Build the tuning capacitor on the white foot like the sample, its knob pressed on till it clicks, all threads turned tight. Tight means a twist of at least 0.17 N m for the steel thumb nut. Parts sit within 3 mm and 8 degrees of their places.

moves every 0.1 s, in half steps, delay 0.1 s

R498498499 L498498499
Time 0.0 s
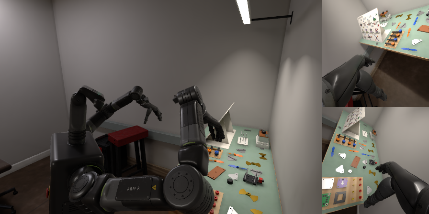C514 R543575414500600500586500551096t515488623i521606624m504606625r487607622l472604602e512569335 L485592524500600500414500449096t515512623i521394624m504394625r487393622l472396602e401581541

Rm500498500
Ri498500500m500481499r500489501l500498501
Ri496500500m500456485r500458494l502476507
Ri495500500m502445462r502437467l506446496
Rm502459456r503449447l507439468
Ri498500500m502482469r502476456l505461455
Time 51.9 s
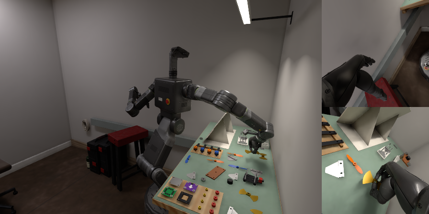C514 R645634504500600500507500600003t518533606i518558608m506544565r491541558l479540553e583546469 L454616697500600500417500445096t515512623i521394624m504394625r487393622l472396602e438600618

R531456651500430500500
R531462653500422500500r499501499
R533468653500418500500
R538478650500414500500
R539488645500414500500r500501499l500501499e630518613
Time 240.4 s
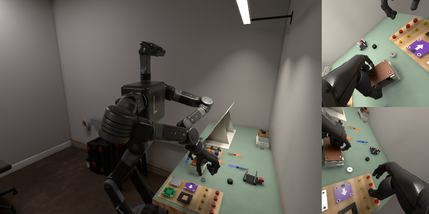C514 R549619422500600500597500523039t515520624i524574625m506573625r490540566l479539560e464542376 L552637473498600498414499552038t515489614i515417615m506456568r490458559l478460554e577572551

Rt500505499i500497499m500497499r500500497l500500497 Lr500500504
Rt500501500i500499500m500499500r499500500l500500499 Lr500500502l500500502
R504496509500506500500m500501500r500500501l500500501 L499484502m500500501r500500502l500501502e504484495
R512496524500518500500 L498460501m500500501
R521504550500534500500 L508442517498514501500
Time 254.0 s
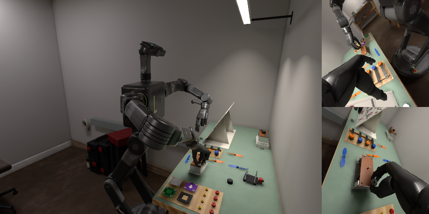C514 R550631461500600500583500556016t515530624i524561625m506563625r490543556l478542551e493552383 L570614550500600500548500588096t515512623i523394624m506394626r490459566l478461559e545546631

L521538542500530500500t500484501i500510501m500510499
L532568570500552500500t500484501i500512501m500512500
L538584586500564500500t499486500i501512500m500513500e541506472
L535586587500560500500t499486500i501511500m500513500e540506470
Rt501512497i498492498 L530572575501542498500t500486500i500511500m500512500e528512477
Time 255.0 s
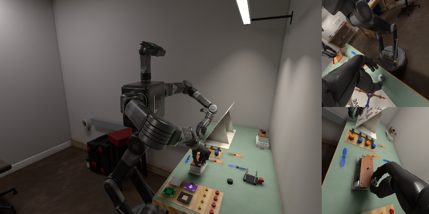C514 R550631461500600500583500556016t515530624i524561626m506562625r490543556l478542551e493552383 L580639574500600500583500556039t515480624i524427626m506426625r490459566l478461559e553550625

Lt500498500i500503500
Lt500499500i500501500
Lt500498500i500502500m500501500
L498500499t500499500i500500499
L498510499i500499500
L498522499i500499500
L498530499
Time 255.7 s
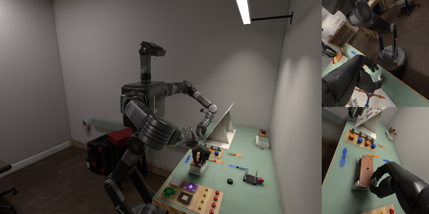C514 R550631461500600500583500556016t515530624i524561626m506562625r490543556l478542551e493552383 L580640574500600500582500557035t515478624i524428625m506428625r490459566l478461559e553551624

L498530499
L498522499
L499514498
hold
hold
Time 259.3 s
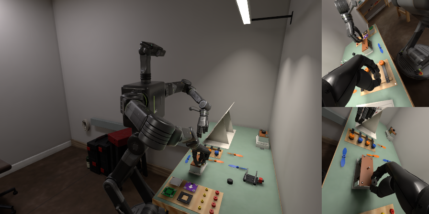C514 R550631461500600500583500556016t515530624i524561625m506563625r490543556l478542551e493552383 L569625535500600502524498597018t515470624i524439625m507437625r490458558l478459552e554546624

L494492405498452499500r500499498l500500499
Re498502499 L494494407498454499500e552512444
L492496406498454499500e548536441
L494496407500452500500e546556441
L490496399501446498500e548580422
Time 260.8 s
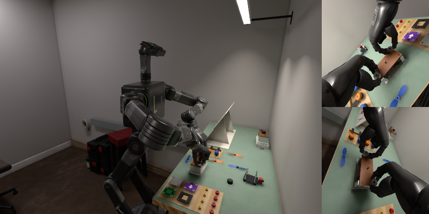C514 R550631460500600500583500556016t515531624i524561625m506563625r490543556l478542551e493552383 L556628488500600500434500575018t515470624i524439625m506437625r490457556l478459551e575576577

Lm500503499
hold
hold
L499500504
hold
hold
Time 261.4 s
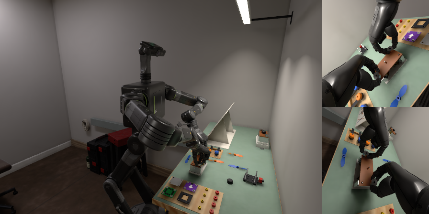C514 R550631460500600500583500556016t515531624i524561625m506563625r490543556l478542551e493553383 L556628488500600500434500575018t515470624i524439625m506437625r490458558l479459552e575576578

hold
L498498499
L499496498
L499498498
L500502500
L500506500
L499506502
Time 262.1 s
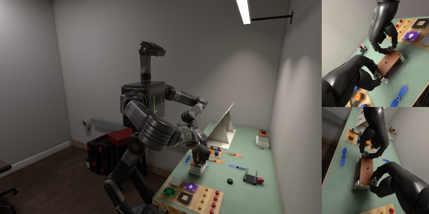C514 R550631460500600500583500556016t515531624i524561625m506563625r490543556l478542551e493553383 L556629488500600500434500575018t515470624i524439625m506437625r490458558l479459552e575576577

L498504499
L498504501
hold
L499502502
hold
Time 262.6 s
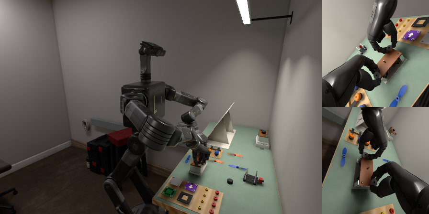C514 R550631460500600500583500556016t515531624i524561625m506563625r490543556l478542551e493553383 L556630488500600500434500575018t515470624i524438625m506436625r490458558l479459552e575577577

L499500502t500494499m500504499
hold
Lt500494498
Lt500493498i499503499m500505498r500499499
R498498499498506499500 L499500502500512500500t500488497i499506499m500507498
R498498499500516500500 L499500502500534500500t500487496m500507497l500500499e506472523
R498498499500528500500 L499500502500562500500i499506498m500507497r500500499
R498498499500540500500t501512496m500491496 L497500503500590500500t500487496m500507497
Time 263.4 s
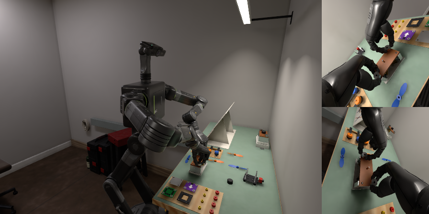C514 R550631460500600500588500548016t514531624i524561625m506563625r490543556l478542551e493555383 L556630488500600501450499587016t516469624i524439625m506437625r490457557l478459552e576573581

R500498500500544500500 L497500503499600502500e514416525
R500498500500540500500 L498500501499592502500t499487496i499507498r500499499
R498496499500534500500 L498500501499580502500e521406479
R498498499498530499500 L498500501499572502500
R498496499498528499500 L499498502500568500500
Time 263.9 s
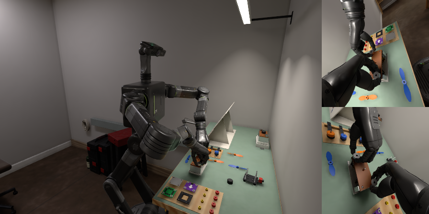C514 R550631460500600500598500520016t515530624i524561625m506563625r490543556l478542551e495562385 L556631488500600501518499598016t515469624i524439625m506437625r490457556l478459551e580553581

R498498499500528500500 L500498500500564500500e507476475
R498498499500528500500 L500500500498564499500e500530492
R498498499500528500500 L498500501498566501500e496566493
R498498501498536499500 L498500501499584502500e497574476
R498498499500544500500 L498498501500606500500
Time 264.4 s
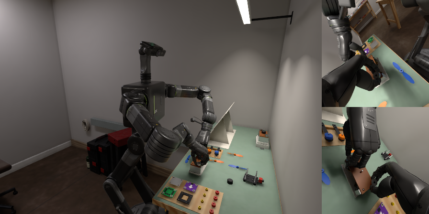C514 R550631460500600500600500492016t515530624i524561625m506563625r490543556l478542551e498566388 L556631488500600500574500568016t515469624i524439625m506437625r490457556l478459551e580558576

R498498499500550500500 L498498501500620500500
R498498499500552500500 L498498501500624500500e504514395
R496498501498554499500 L498500501500626500500t500492498i499503499m500506498
R496498501498552499500e537528538 L498498501500622500500t500490497i499504499e495494388
R496498501498544499500 L496498501500604500500t500488497m500507498
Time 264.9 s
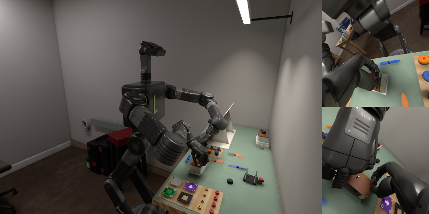C514 R550631460500600500587500451016t515530624i524561625m506562625r490543556l478542551e506574396 L556630488500600500597500475017t515470624i524440625m506437625r490457556l478459551e580562554

R496496501500534500500 L498498501500580500500t500486496i499505499
R498498499500520500500 L498498501501546498500
R498498499 L498498501501522498500
Rt502513496i498493498m500492497
hold
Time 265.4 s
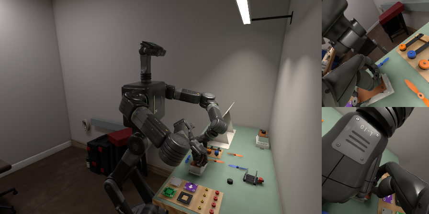C514 R550631460500600500581500441017t515530624i524560625m507562625r490543556l478542551e509577399 L556630488500600500586500448016t515470624i524440625m507438625r490457556l478459551e579562544

hold
R498498501500498500500t501508498i499496499m500496498 L498500501501496498500t500492498i499503499m500504498
R498496501500492500500t500501500i500499500m499500500 L498500501500492500500t500499500i500501500m500501500
R498496501500476500500t500499500i500501500m500501500 L498498501500476500500t500501500i500499500m500499500
R498494501500454500500t500498500i500501500m500501500 L498496501500454500500t500501500i500498500m500498500e508496538
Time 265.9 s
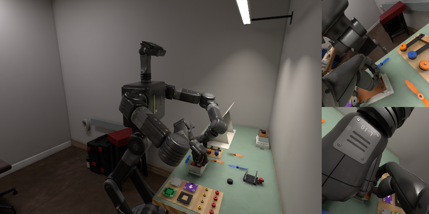C514 R550631460500600500584500446019t515528624i524562626m506563625r490543556l478542551e508576398 L556630488500600500589500454019t515472625i524439625m507437625r490457556l478459551e579562546

R498496499500422500500t499498500i500502500m500502500e452446444 L498496501500422500500t500502500i500497500m500498500
R498496499500396500500t499498500i500502500m500503500 L499496502500396500500t500502500i500497500m500497500
R498496501500380500500i500502499 L499496502500380500500t500502500i500497500
R497496503500378500500i500501499e438422449 L499498504500380500500e499498610
R497496503500386500500 L497498503498386499500t501500500i500497500r500500503l500501503
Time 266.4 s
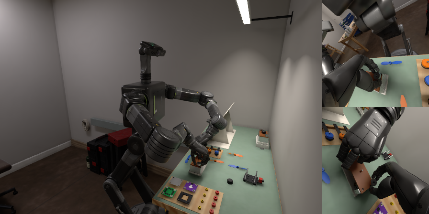C514 R549631460499600499595501532025t515526624i524565625m507566625r490543556l478542551e495562385 L556630488500600501592500540026t515474624i524435625m507433625r490457556l478459551e580562566

R499496502502394501500e494410486 L499498502498396499500t500499500r500502506
R499496502502412499500 L498498501498412499500r500501503l501503504e495470559
R502496501502432499500i500499500 L500498500498432499500r500502505l501501504
R500496500502448499500e545416525 L498496499500446500500r500501504l500501504e501466519
R500498500500454500500i500502501r500499502l501498502e545424530 L498498501500454500500r500501504
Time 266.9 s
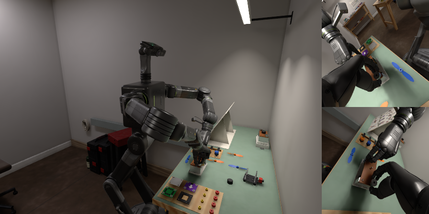C514 R549630460500600500559500581025t515526624i524565625m507567625r490543556l478542551e498542385 L556630488500600501551500586026t515473624i524433625m507433625r490459564l478461558e580556579

R502498499500458500500r500498506l501497504e528460519 L497498503500456500500l500500502
R502498501500458500500i500502500m500501500r500499504l500499504 L497498503500458500500r500500502e494508519
R497500503500446500500r500499503l500499503e487564488 L496498501500448500500e487546532
R495498503500432500500r500500502e485594487 L496500501500434500500e481570538
R496498501500420500500l501500502e500596500 L498500499500422500500
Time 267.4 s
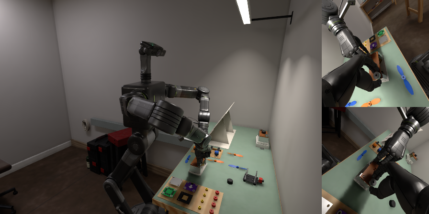C514 R550630460500600499519501598026t515526624i524567625m507568625r490541562l478539556e500546386 L555630488500600501511499599026t515473624i524433625m507433625r490459566l478461559e578560584

R498496501500408500500r500500502l501500502 L500498500501408498500
R499498502500398500500t500501500r500500502 L502496499501398498500
R499498502500388500500r500500502l500500502 L502496499499388498500
R499498502500382500500r500500502e582508563 L501498498499382498500
R498498501500390500500l500500502 L498498499499388498500
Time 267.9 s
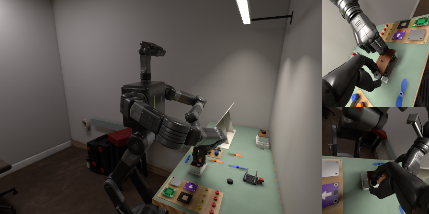C514 R550630460500600501438500578026t515527624i524567625m507568625r490541565l478539559e511557395 L556630488499600500431500573026t515473624i524433625m507433625r490459566l478461559e573579580

R498500501498410501500l501500501 L496500499501408498500e486560419
R496502499498440501500r500499501 L498502499501438498500
R498502499498470499500 L498502499502470499500
hold
hold
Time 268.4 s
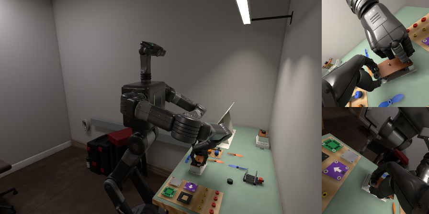C514 R550631460500600500414500552026t515527624i524567625m507568625r490540566l479539559e520557403 L556631488500600500410500543026t515473624i524433625m507433625r490459566l478461559e571588568

L498498501500500500500
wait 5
R497498503
hold
hold
R499498502
hold
Rt500503500i500498500m500497500 Lt500497500i500503500m500503500
Rt500505500i500496500m500495500 L501498498t500494500i500505500m500505500
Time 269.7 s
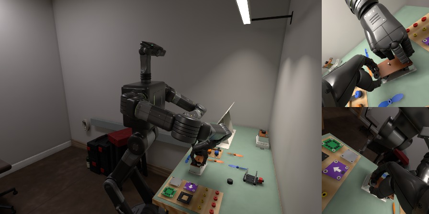C514 R550631461500600500414500552026t515527624i524567625m507568625r490540566l479539559e520557403 L556631488500600500410500543026t515473624i524433625m507433625r490459566l478461559e571588568

R498498499500502500500t500505500 L501498498500502500500i500505500m500505500
Rt500499500i500496500m500495500 Lt500500499i500506500m500505500
R498498501500502500500i500496500m500495500 L498498499500504500500i500506500m500499500
R498498501500502500500t501505499i500499500m500499500 Lt500496499i499501499m500501499
R498498499500506500500t501513497i499498499m499498498r500501498l500500499 L498500499500506500500t501490498i499502498m499504498r500500499
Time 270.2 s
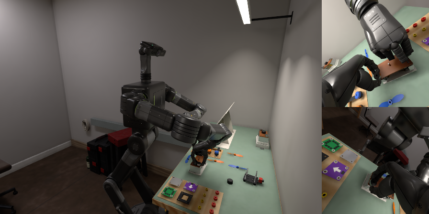C514 R550631461500600500415500553020t515527625i524562625m507562626r490540566l479539559e520557403 L556630487500600500411500545019t515472624i525440626m507436626r490459566l478461559e571588568

R498498499500522500500t502518495i499496498m499496497r500500497l500500497 L498500499500522500500t501486497i499503498m499507497r500500497l501500497
R498498501500544500500i499494498m499494497r500500497l501500497 L499498502500544500500t501488497i499504499m500506498
R498498501500576500500r500500497e453498455 L499498502500576500500t501487497i499504499r500500497e516446567
R498498501501602498500r500500497l501501498 L499498502500602500500t500486496i499505499m500506498r500500497l501499498
R498498501501616498500r500500497l500500498e421486435 L498498501500616500500t500485496l501499498
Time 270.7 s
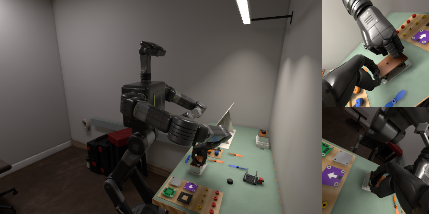C514 R550631460500600499438501579017t514531624i524563625m506562625r490540562l479539556e512557395 L556631487500600501431499573017t516470624i524439625m507438625r490459563l479461556e573579579

R498498501501616498500r500500497l500500498 L498500501498618501500t500484495i499506498m499507497r500500497l500500498
R498498501502604501500r500501497l500500498e438474457 L498498501498606501500t500485496l500500498e521410523
R498498501502590499500e456462471 L499498502498590501500r499500497l500500498e524404495
R499498502501578498500r500501498l500501498 L499498502498578501500m500507498l500499498
R497498503501572498500 L501498502499572502500t499487496i499504499m500506498r500499498
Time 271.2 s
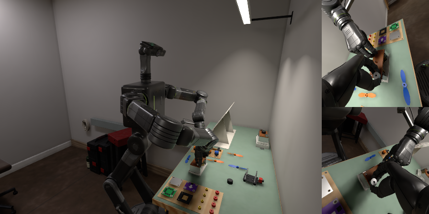C514 R550631460500600499525501597016t514531624i524562625m506562625r490541558l479540553e499550385 L556631488500600501516499599016t515470624i524440625m506438625r490459558l479460553e578558583

R497498503500566500500e484478491 L502498501500564500500t499485496i499505499r500499498l500499499
R497498503502562501500i498494498r500501499l500501499 L500498500500560500500i499506498m500507497l500499499e504508478
R499498504502560501500 L500498500498562499500r500499499e498542487
R499498504500566500500 L500498500498568501500
R499498504500578500500t505514496r499501499 L498498499499580502500
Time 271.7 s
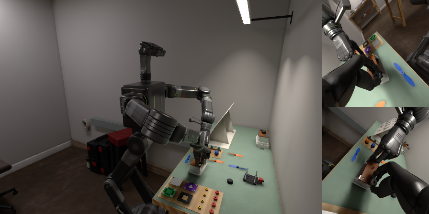C514 R549631460500600500565500576016t513530624i523562625m505562625r490542557l478541551e493551383 L556631488500600500558499581016t516470625i524439625m506438625r490458557l478459551e579559578

R499498504500590500500 L498498499500588500500r499499499
R501498502500604500500 L498498499500602500500
R501498502498616499500 L498498499500614500500
R501498502499622498500e562582553 L498498499500622500500e499506387
R501498502499622498500 L498498499500622500500t497485495
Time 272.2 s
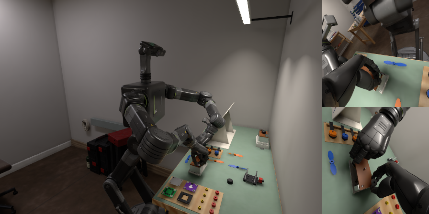C514 R549631460499600500600501507016t513530624i523562625m505562625r490542556l478542551e496571388 L556631488500600500599500516016t516470625i524439625m506438625r490457556l478459551e580564559

R501496502499606498500 L498498499500608500500
R501498502498586499500e556556564 L498498499502586501500e489492422
R499498502498552499500 L496498501502552501500
R499496504498524501500 L496498501
hold
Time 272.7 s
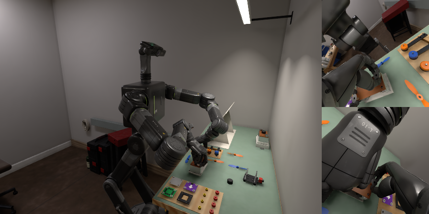C514 R549631460501600500582499442016t513531624i523562625m505562625r490542556l478542551e506581399 L556631487499600500587500450016t516469624i524439625m506437625r490457556l478459551e579562545

L496498501501502498500
Lt496486496
hold
Rt503508498i499496499m500496499 Lt497492498i499504499m500505499
R499498502500498500500t501501500i500499500m500499500 L496498501500498500500t500498500i500501500m500501500
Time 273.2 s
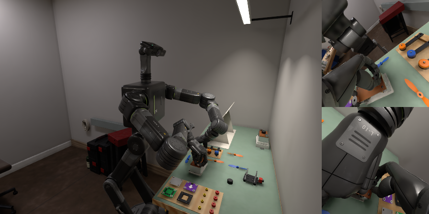C514 R549631460501600500581499441016t513531624i523562625m505562625r490542556l478542551e507581400 L556631487500600500586500449017t515469624i524439625m506437625r490457556l478459551e579562544

R499496502500490500500t500499500i500501500m500501500 L496498501500490500500t501501500i500499500m500499500
R499496502499472502500t500498500i500502500m500501500 L496496501500472500500t500501500i500498500m500499500
R499496502499446502500t500498500i500502500m500502500 L498496501500446500500t500502500i500498500m500498500
R499496502499414502500t500498500i500502500e447442439 L497496503500414500500i500498500m500497500e510506574
R498498499498390501500i500501500m500502500 L499496504500390500500t500502499i500498499
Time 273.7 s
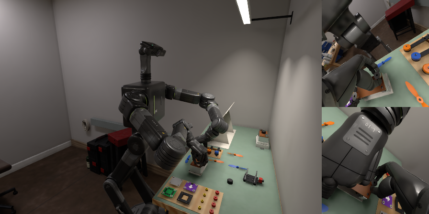C514 R550631461500600500593500462022t513528624i523565625m505565625r490542556l478542551e501576393 L556630487500600500596500471022t516472625i524436626m506435626r490457556l478459551e580564552

R496498499498378499500e428418433 L499496504500380500500
R496498499500380500500 L499498504500382500500i500499500e499496604
R498496499502390501500t501499500i500501500m501501500r500499502l500499501 L497498503500390500500i500499500r500501501l500501501
R500496500502402501500r500498506l501498505 L497498503500402500500i500499501r501503503l501502503
R500498500502414501500t502499500i500501500r500500505l500499504e523414500 L498498501500414500500t499500500r500502506l501502506e496470555
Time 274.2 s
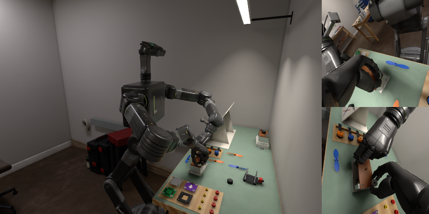C514 R549631461500600499582501558025t514527624i523566625m506567626r490541558l478540553e491557383 L556630487500600501576499565026t516474624i524434625m506433626r490459557l478460552e579562575

R502498501500428500500i500501500r500499503l500499503 L499498502500428500500r500501504
R502496499500440500500r500500502l500500502 L499498502498438499500r500501503e499468525
R502498499500444500500r500500502e529462515 L497500503498442499500r500500502l500500502e495490524
R501498498500440500500r500500502l501500502e513510506 L496498501500440500500r500500502l500500502e492512527
R498498501500432500500r500500502e500556500 L496498501500434500500r500500502
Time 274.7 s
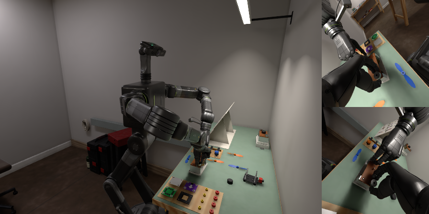C514 R550630460500600499541501591026t515526624i523567625m506567626r490541563l478540557e498545385 L556630488500600501532499595026t515474624i524433626m506433626r490460563l478461558e579558582

R497498503500426500500r500500502l501500502e503580505 L498498499500428500500r500500502l500500502
R498498501502420501500r500500502 L498498499500420500500r500500502
R498498501500408500500 L500498500500408500500
R499498502500396500500r500499501 L500498500498394499500
R499498504500386500500 L501498498499384498500l501500500
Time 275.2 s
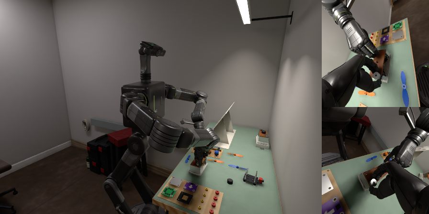C514 R550630460500600499482501598026t515526624i523567625m506567626r490541566l479540559e505558390 L556630488499600501474499597026t515474624i524433626m506433626r490460565l478461560e575572584

R499498502500382500500l500499500e583506566 L501498498499382498500
R498500499500396500500 L500498500501396498500
R498500499498418499500 L498500499501418498500e486550425
R498502499498454499500 L498500501502452499500
hold
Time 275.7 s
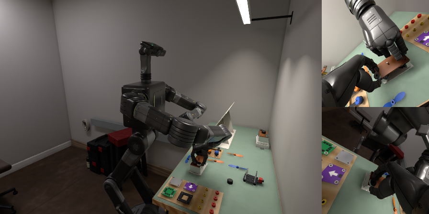C514 R550631461500600500417500555026t515526624i523567625m506567626r490540566l478539559e519559402 L556630487500600499412500547026t515474624i524433626m506433626r490460566l479461560e571587569

hold
L498500499
hold
Rt500505500i500496500m500494500 Lt500496501i500506500m500506500
R496498499 L498498499500502500500
R496498499500502500500i500496500 Lt500496500i499507499m500506499
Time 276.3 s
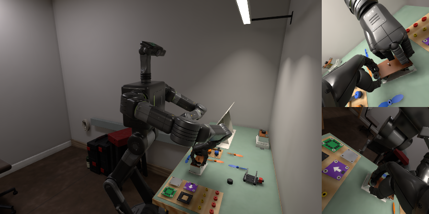C514 R550631460500600500414500552022t515528624i524565625m506564626r490540566l478539559e519559402 L556631487500600500410500543022t515472624i524436626m506436626r490460566l479461560e571587568

Rt500499500i500496500m500497500 L498498499500504500500t500499499i499507499m500501499
R498498499500502500500t500501500i501500500m500499499 Lt500498499i500502499m500502499
R498498499500502500500t501506498i500498499m500496498r500500499 Lt501492498i499503499m500505498l500500499
R498498499500512500500t501513497i499496499m500494498r500500497l501501498 L498498501500510500500t501487497i499504498m500507497r500500497l500500497
R498498499500530500500t501511497m500494498 L498498501500528500500m500506498l501500497
